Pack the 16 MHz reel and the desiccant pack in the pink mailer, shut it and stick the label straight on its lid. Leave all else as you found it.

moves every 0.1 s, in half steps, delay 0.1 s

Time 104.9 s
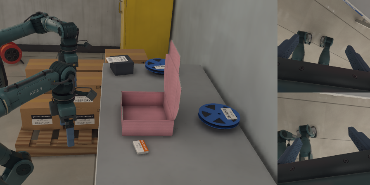C529 R451651449500600500539500408110e403603392 L438648540500600500539500408110e394605600

hold
R500496500 L500498500
R500490500e500490500 L500490500e500490500
R500478500e500478500 L500478500e500478500
R500468500e500468500 L500468500e500466500
R500460500e500460500 L500460500e500460500
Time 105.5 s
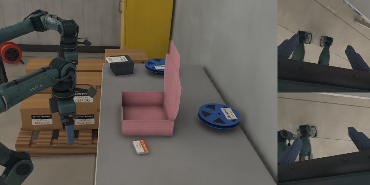C529 R451647449500600500539500408110e403600392 L438645540500600500539500408110e394602600

R500452500e500454502 L500452500e500456500
R500450500e500452502 L500450500e500456498
R500454500e500456502 L500452500e500456500
R500458500e500458500 L500456500e500456500
R500460500e500458500 L500458500e500458500
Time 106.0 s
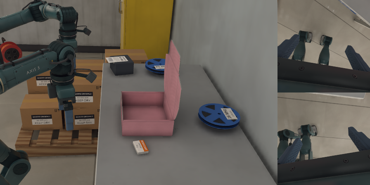C529 R451634449500600500539500408110e402588392 L438632540500600500539500408110e394590599

R500458500e500458500 L500460500e500458500
R500458500e500458500 L500458500e500458500
R500460500e500460500 L500460500e500460500
R500464500e500462500 L500464500e500462500
R500462500e500462500 L500462500e500462500
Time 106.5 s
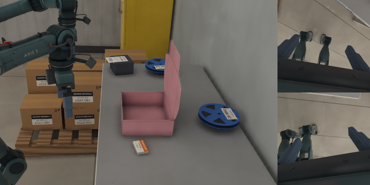C529 R451623449500600500539500408110e402577392 L438620540500600500539500408110e394579599

R500462500e500462500 L500462500e500462500
R500460500e500460500 L500460500e500462500
R500460500e500460500 L500460500e500460500
R500460500e500460500 L500462500e500460500
R500464500e500462500 L500464500e500462500
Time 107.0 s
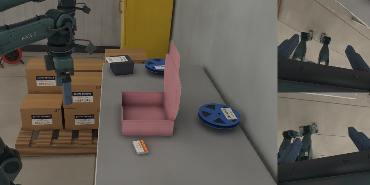C529 R451612449500600500539500408110e402566392 L438610540500600500539500408110e394568599

R500464500e500462500 L500462500e500462500
R500464500e500464500 L500462500e500462500
R500464500e500464500 L500464500e500464500
R500464500e500464500 L500466500e500464500
R500468500e502466498 L500470500e500466502
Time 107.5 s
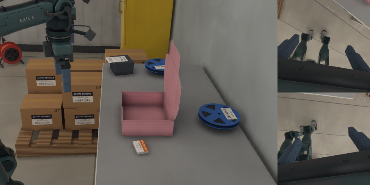C529 R451602449500600500539500408110e402556392 L438599540500600500539500408110e394558599

R500476500e502472498 L500478500e502470502
L500488500
hold
hold
hold
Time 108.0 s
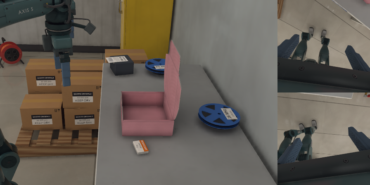C529 R451598449500600500539500408110e403550392 L438596540500600500539500408110e394552600

hold
R500498500
E509506
E528521
E547535
E551538
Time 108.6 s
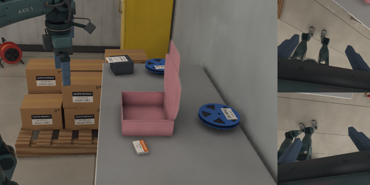C529 R451598449500600500539500408110e403550392 L438595540500600500539500408110e394552600

E536527
hold
hold
hold
hold
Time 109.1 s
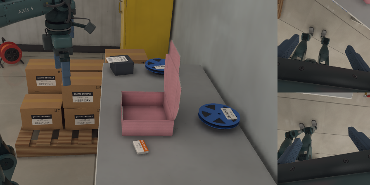C529 R451598449500600500539500408110e403550392 L438595540500600500539500408110e394552600

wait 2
R522516502505486497494
R546536506510470492500
R566554507513458489500
R578562508516450488500
R583566507516446486500
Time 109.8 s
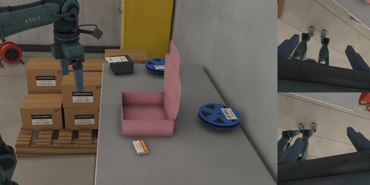C529 R460605450504600507556504417104e406554392 L438595540500600500539500408110e394552600

R583568507518446486500
R584566510518446486500
R584566510519446484500
R582564509519446484500
R579562506516448486500
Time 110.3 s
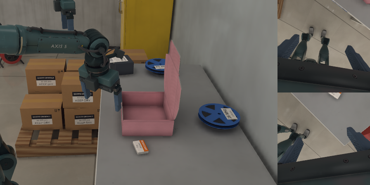C529 R482623453507596527590506456104e416554399 L438595540500600500539500408110e394552600

R566550507514456487500
R550538507511466490500
R526520505508482494500
R508506502
hold
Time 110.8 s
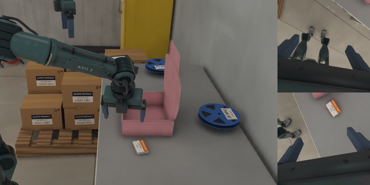C529 R497635455503592540600501490104e429559409 L438595540500600500539500408110e394552600

R500498500
hold
hold
B502501499
B509503495
B518506490
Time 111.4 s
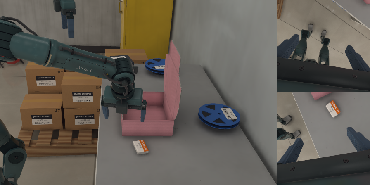C529 R498635455504591541600500490104e429559409 L438595540500600500539500408110e394552600

B528510485
B538513481
B546515477
B552517473
B557519470
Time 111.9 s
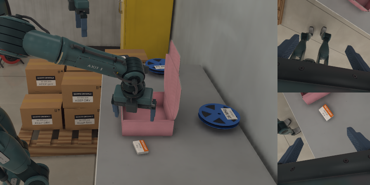C529 R507635457507591541599500484104e436559415 L453595545500600500534500406110e413552608

B561520468
B563520467
B563520467
B563520467
L500500500 B561520468
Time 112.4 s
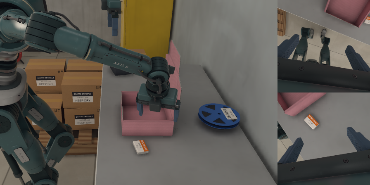C529 R527635459512591539596500473104e451559426 L484595553500600500522500402110e452552620

B557519470
B551517473
B545515476
B537512480
B528509485
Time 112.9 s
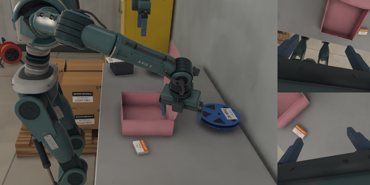C529 R545635459516591538593500462104e466559434 L513596557500600500511500401110e488552627

B519507490
B510504495
hold
hold
hold
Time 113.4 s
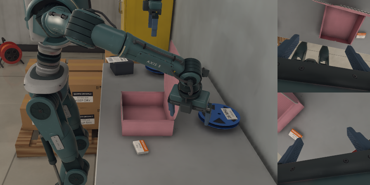C529 R551635458517591537591500459104e471559436 L522596558500600499508499400110e499552628

hold
hold
hold
hold
hold
R500498496500502500500
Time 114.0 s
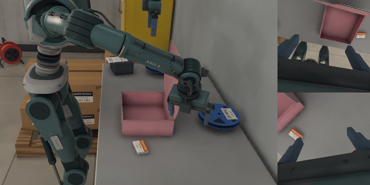C529 R551635458517591537591500459104e471559436 L522595558500600500508500400110e499552628

R501494488500504500500
R500488478500508498500
R500484468502514498500
R497478458502520498500
R497476450504524498500
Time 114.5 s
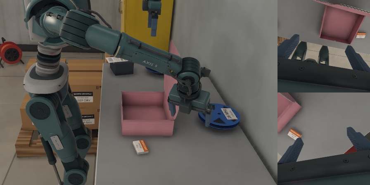C529 R551632452521591536587499452104e468559435 L522595558500600500508500400110e499552628

R494472444506526496500e467502484
R491472434506530496500e463502485
R487472431510534495500e461508483
R483476429512538497500
R479480431516540497500
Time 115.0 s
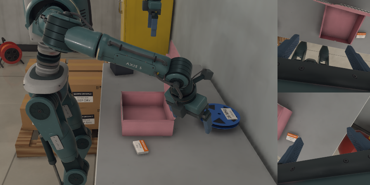C529 R549624435535587535570500429104e458560430 L522595558500600499508499400110e499552628

R475486434520540497500
R476496440522542498500e457536487
R476504448526542500500e463540491
R479512457530540500500
R484524469534538500500e472560498
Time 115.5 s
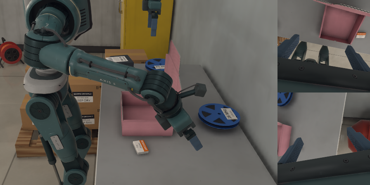C529 R542622418549579536538517409104e446570426 L522595558500600499508499400110e499552628

R493530484538536501500e482566501 Le500502500
R502534502540532503500e494574506
R515536521540528503500e503574512
R524540534542524505500e513572517
R536536550544518505500e528568522
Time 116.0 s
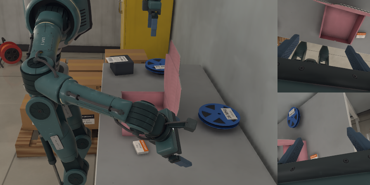C529 R542631417560565546509552415104e442588427 L522595558500600500508500400110e499552628

R549528565542514505500e538562525
R558520578541510507500e546558531
R562510590541506507500
R567500598539502507500
R569488605535496510500
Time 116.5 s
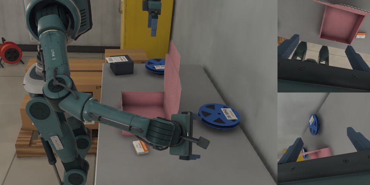C529 R556637437562547563497581442104e454605434 L522595558500600500508500400110e499552628

R568478610531494510500
R566468610527492508500
R560460608523490506500
R555454604521490507500
R547452601517490507500
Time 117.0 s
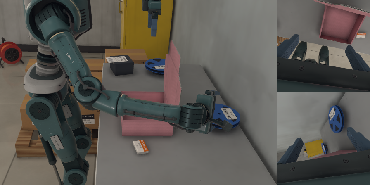C529 R574629467553533578493593465104e472611446 L522595558500600500508500400110e499552628

R541450593513488507500e553484536
R534450584510488505500e548478531
R527452572508490503500
R520458563506492504500
R516464551504494504500
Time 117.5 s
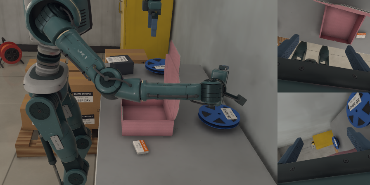C529 R584616490543527586490596475104e486607456 L522595558500600500508500400110e499552628

R513472541502494502500
R508480530502496502500
R503488516
hold
R500500500
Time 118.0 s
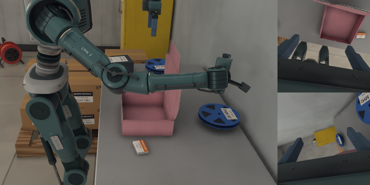C529 R586610498539526588489597476104e491604461 L522595558500600500508500400110e499552628

hold
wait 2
R500506500 L500504500
R500514500e502510500 L500514500e500512500
R500524500e502522500 L500526500e500524500
R500534500e502532500 L500534500e500534500
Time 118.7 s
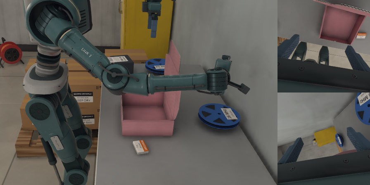C529 R586612498539526588489597476104e491605461 L522597558500600500508500400110e499553628

R500544500e502538502 L500542500e500540500
R500546500e502540502 L500546500e500542500
R500540500e502538500 L500542500e500540500
R500536500e502536500 L500536500e500538500
R500534500e502536500 L500534500e500536500
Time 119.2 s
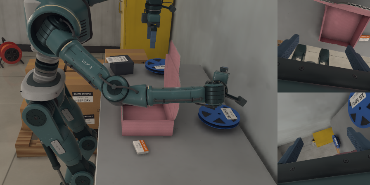C529 R586624498539526588489597476104e491615461 L522609558500600500508500400110e499564628

R500538500e502536500 L500538500e500536500
R500538500e502536500 L500538500e500536500
R500536500e502536500 L500536500e500536500
R500534500e502536500 L500534500e500536500
R500536500e502536500 L500534500e500536500
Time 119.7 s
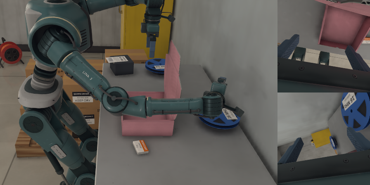C529 R586634498539526588489597476104e491625461 L522619558500600500508500400110e499574629

R500536500e502536500 L500536500e500536500
R500536500e502536500 L500536500e500536500
R500536500e502536500 L500536500e500536500
R500536500e500536500 L500536500e500536500
R500534500e500536500 L500534500e500536500
